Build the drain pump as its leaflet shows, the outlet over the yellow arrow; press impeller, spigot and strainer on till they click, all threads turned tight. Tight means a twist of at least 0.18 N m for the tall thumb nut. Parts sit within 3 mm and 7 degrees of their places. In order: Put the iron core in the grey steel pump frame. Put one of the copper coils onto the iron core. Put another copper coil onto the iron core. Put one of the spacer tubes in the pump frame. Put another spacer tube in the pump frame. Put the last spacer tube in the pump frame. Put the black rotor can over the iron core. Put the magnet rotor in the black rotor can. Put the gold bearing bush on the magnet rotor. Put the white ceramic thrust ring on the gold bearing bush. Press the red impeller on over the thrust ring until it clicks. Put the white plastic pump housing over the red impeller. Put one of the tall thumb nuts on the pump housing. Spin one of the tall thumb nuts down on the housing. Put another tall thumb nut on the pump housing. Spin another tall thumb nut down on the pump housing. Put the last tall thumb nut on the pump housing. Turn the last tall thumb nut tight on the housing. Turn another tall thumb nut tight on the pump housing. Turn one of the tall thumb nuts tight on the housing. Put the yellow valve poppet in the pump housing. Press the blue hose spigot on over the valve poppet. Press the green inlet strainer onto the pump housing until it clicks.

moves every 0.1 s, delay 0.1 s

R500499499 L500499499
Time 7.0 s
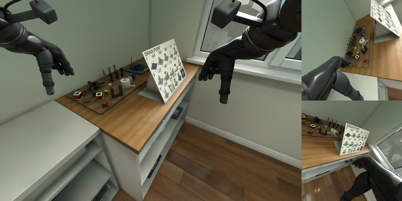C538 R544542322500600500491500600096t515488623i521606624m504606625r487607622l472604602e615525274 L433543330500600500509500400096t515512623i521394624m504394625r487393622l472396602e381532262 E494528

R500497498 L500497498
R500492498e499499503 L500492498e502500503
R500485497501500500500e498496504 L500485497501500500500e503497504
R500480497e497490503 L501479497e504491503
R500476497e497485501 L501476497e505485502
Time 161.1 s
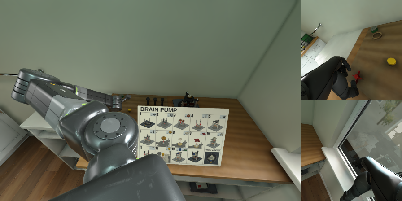C541 R624544227500600500591500542096t515488623i521606624m504606625r487607622l472604602e602536149 L437652383500600500576500435018t517476607i517430608m506456574r490460566l479461559e413552326 E565541

L502515500
L502517500
L501514499
L501508499
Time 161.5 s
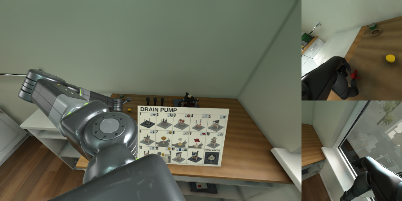C541 R624544227500600500591500542096t515488623i521606624m504606625r487607622l472604602e602536148 L437659383500600500576500435017t517475607i517431608m506456574r490460566l479461559e415555329 E565541

hold
hold
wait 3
L502499500
L503499500
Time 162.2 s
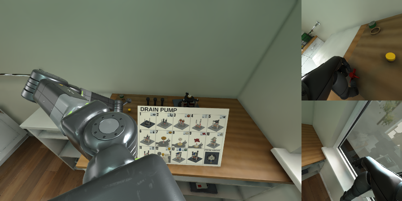C541 R624544227500600500591500542096t515488623i521606624m504606625r487607622l472604602e602536148 L437659383500600500576500435017t517475607i517431608m506456574r490460566l479461559e416555330 E565541

hold
hold
Li500501500
L501499500t501496500i501505500
hold
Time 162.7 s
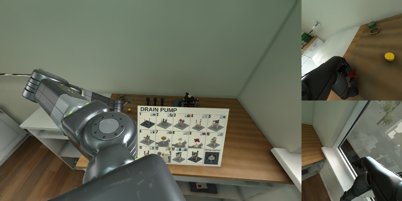C541 R624544227500600500591500542096t515488623i521606624m504606625r487607622l472604602e602536148 L438660383500600500576500435015t517474607i517432608m506456574r490460566l479461559e416555330 E565541

Lt500496500i500505500
Lt500497500i501505500
Li501505500
Lt500498500i501505500
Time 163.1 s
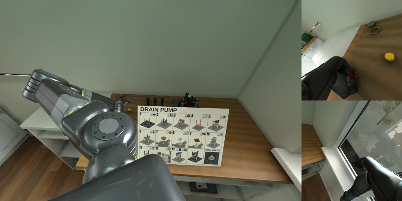C541 R624544227500600500591500542096t515488623i521606624m504606625r487607622l472604602e602536148 L438660383500600500576500435008t518470607i518438608m506456574r490460566l479461559e416555330 E565541

Lt500497500i500505500
Lt500497500i500505500
Lt500500499i500501499
Lt500498498i500503498m500500498r500500498l500500499
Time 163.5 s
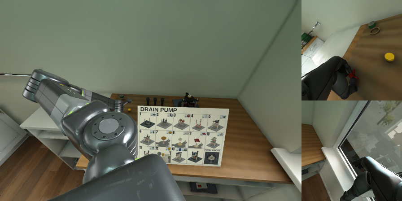C541 R624544227500600500591500542096t515488623i521606624m504606625r487607622l472604602e602536148 L438660383500600500576500435005t517469607i518442609m506456574r490460566l479461559e416555330 E565541

Li501503497m500500497r500500497l501500497
Lt501496498i501504498m500500497
Li501505498m500500497r500500497l501500497
Lt500497499m500500497r500500497l500500498
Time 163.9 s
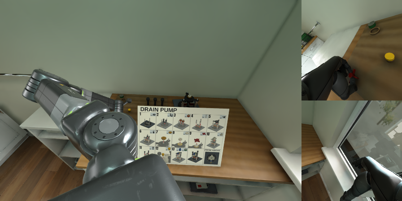C541 R624544227500600500591500542096t515488623i521606624m504606625r487607622l472604602e602536148 L438660383500600500576500435003t518467606i519442608m506456571r490460563l479461557e416555330 E565541

Lm500500497l500500498
Lm500500497r500500497l500499498
hold
L501495499m500500497r500499498l500499498
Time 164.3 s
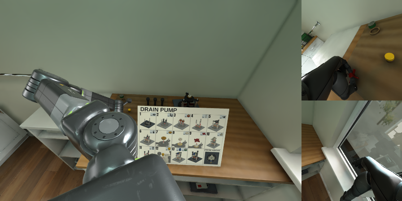C541 R624544227500600500591500542096t515488623i521606624m504606625r487607622l472604602e602536148 L438660383500600500576500435003t518467607i518442608m506456567r490460560l479460554e416555330 E565541

L502479500
L507465502
L522463508m500499499r499499499l500499499
L538471515e509500513
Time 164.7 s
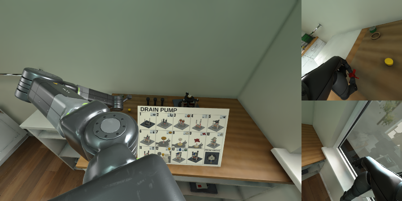C541 R624544227500600500591500542096t515488623i521606624m504606625r487607622l472604602e602536148 L441649384500600500576500435003t518467607i518442608m506456565r490459558l479459552e414551328 E565541

L550480521e519509525
L555486523e527510532
L556490523e532509535
L555489523e535508534
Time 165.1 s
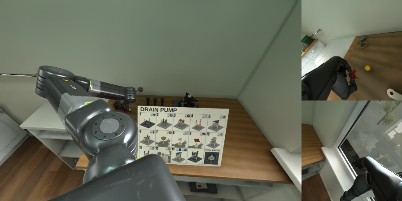C541 R624544227500600500591500542096t515488623i521606624m504606625r487607622l472604602e602536148 L461643393500600499576500435004t518467607i518442608m506455564r490458557l478459552e423554339 E565541

L554488522
L555488522501500500500
L555488522
L554488522
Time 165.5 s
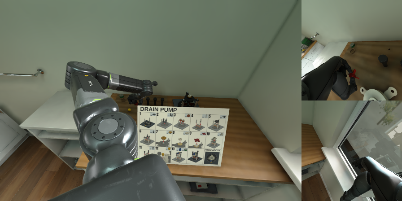C541 R624544227500600500591500542096t515488623i521606624m504606625r487607622l472604602e601536148 L482639402500600500576500435004t518467607i518442608m506455564r490458557l478459552e439556351 E565541

L554488521
L555488520500501500500
L556488516500505500500
L556488512501510500500e543498514
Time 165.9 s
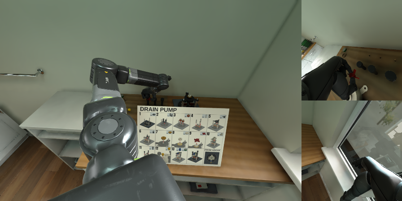C541 R624544227500600500591500542096t515488623i521606624m504606625r487607622l472604602e601536148 L504634410500600500575500433004t518467607i518442608m506455564r490458557l478459552e457557359 E565541

L557488507501514500500
L558487505501517500500
L557487503500518500500
L557487502500518500500
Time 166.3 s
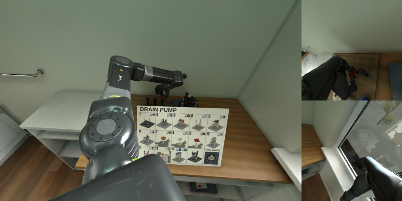C541 R624544227500600500591500542096t515488623i521606624m504606625r487607622l472604602e601536148 L523631412499600500561500421004t518467607i518442608m506455564r490458557l478459552e469556362 E565541

L558487502501518499500e536496502
L557487502501518500500e538495500
L558486502501518500500e540495498
L557487501500518500500
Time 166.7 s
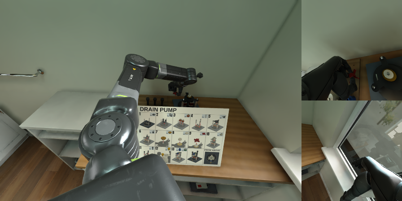C541 R624544227500600500591500542096t515488623i521606624m504606625r487607622l472604602e601536148 L549626414499600500537501407004t518467607i518442608m506455564r490458557l478459552e488554362 E565541

L553488501500517499500
L547492501500515499500
L530503501501510499500
L515512500
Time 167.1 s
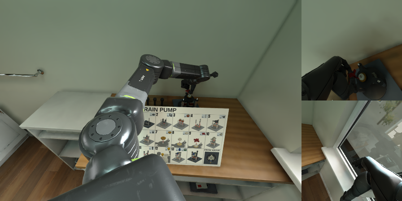C541 R624544227500600500591500542096t515488623i521606624m504606625r487607622l472604602e601536148 L568624415500600500518500402004t518467607i518442608m506455564r490458557l478459552e501555360 E565541

L503511499
hold
L499499499
hold
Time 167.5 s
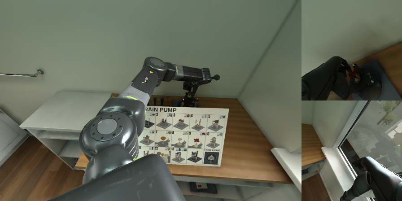C541 R624544227500600500591500542096t515488623i521606624m504606625r487607622l472604602e601536148 L569627415500600501517501401004t518467607i518442608m506455564r490458557l478459552e502557359 E565541

hold
hold
L499498499
L498498498
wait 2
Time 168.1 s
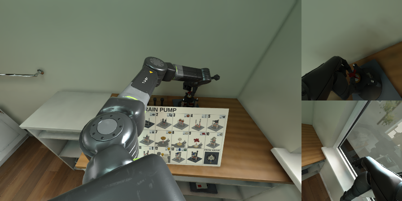C541 R624544227500600500591500542096t515488623i521606624m504606625r487607622l472604602e601536148 L569627415500600501517501401004t518467607i518442608m506455564r490458557l478459552e502557359 E565541

L499498499
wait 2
L499499499
L498500500502500499500
L497502500502500498500
L498503500
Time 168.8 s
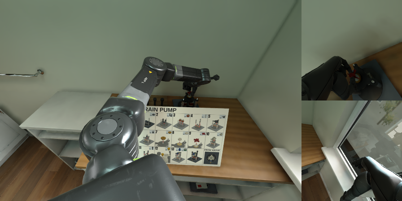C541 R624544227500600500591500542096t515488623i521606624m504606625r487607622l472604602e601536148 L568627415501600502517502402004t518467607i518442608m506455564r490458557l478459552e501557360 E565541

L499503499
L500503499
L500504498
L500504499
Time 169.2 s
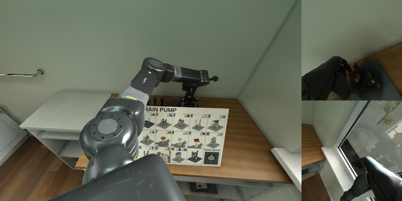C541 R624544227500600500591500542096t515488623i521606624m504606625r487607622l472604602e601536148 L568629415502600502517502402004t518467607i518442608m506455564r490458557l478459552e501558360 E565541

L500503499
L499503499
hold
L499498499
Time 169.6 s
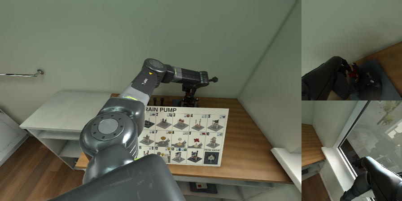C541 R624544227500600500591500542096t515488623i521606624m504606625r487607622l472604602e601536148 L568630415502600503517502402004t518467607i519442608m506455564r490458557l478459552e501558360 E565541

hold
hold
hold
hold
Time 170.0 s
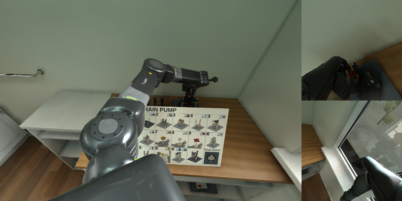C541 R624544227500600500591500542096t515488623i521606624m504606625r487607622l472604602e601536148 L568630415502600502517502402004t518467607i518442608m506455564r490458557l478459552e501558360 E565541

hold
L499500498
L499501499t499495497i501508496
L499503499t500491495i502511494r500499500
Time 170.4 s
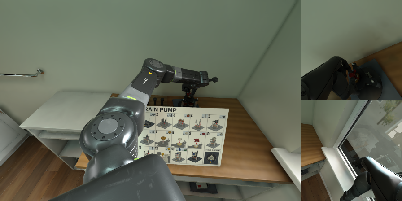C541 R624544227500600500591500542096t515488623i521606624m504606625r487607622l472604602e601536148 L568630415502600502517502402004t518467607i518442608m506455564r490458557l478459552e501558360 E565541

L499506499t500490495m500500499r500499499
L499508498i502512494
L499511499l500500499
L499513499m500500499
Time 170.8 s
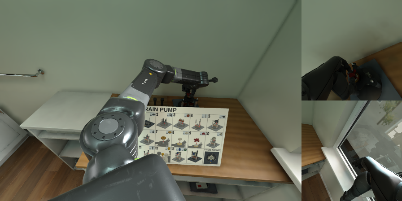C541 R624544227500600500591500542096t515488623i521606624m504606625r487607622l472604602e601536149 L569631416503600503517503402003t517467606i518442607m507455564r490457557l478459552e502559360 E565541

L499514499
hold
hold
L498507499
L498502499
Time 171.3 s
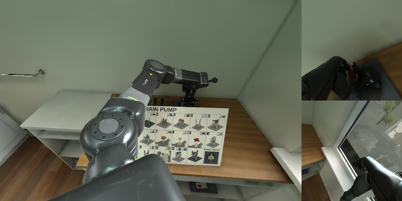C541 R624544227500600500591500542096t515488623i521606624m504606625r487607622l472604602e601536149 L569631416503600503517503402003t517467606i518442607m507455563r490457557l478459551e502559361 E565541

L499499500
L499497500t501490495i502511495r500499499
L499497499
L499497498
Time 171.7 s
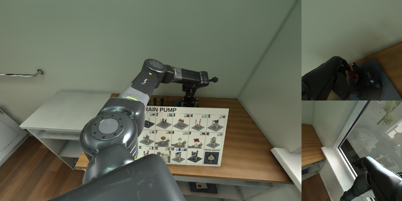C541 R624544227500600500591500542096t515488623i521606624m504606625r487607622l472604602e601536148 L568630415502600502517502402003t517467607i518442608m507455563r490457556l478459551e501559360 E565541

hold
hold
hold
L499498499t501492496i502509495
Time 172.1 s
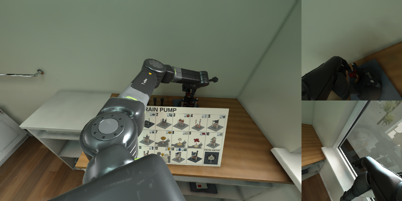C541 R624544227500600500591500542096t515488623i521606624m504606625r487607622l472604602e601536148 L568630415502600502517502402003t517467607i518442608m507455563r490457556l478459551e501559360 E565541

Lt500497499i500503499
Lt500501500i500499500
Lt500502500
Lt500502500i500498500
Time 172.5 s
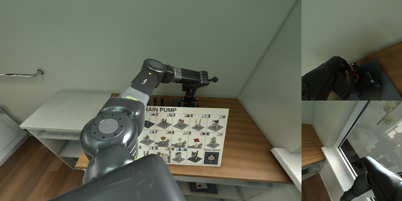C541 R624544227500600500591500542096t515488623i521606624m504606625r487607622l472604602e601536148 L568630415502600502517502402005t517468607i518441609m507455563r490457556l478459551e501559360 E565541

Lt500503500i500498499
Lt500505500i499493499m500500502r500501501l500501501
Lt500505500i499493499m500501506r500500503l501502503
Lt500502500m500502507r500501504l501502505
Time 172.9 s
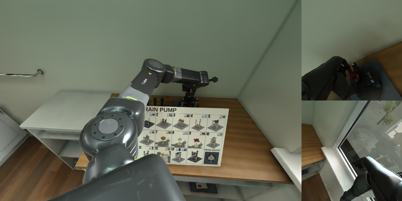C541 R624544227500600500591500542096t515488623i521606624m504606625r487607622l472604602e601536148 L568630415502600502517502402013t517473607i517435608m507456565r490457557l478460552e501559360 E565541

Lm500501507r500503505
L500497498t500499499m500500505r500502506
L500490498m500500504r500500503l500500502
L499482499r500499503
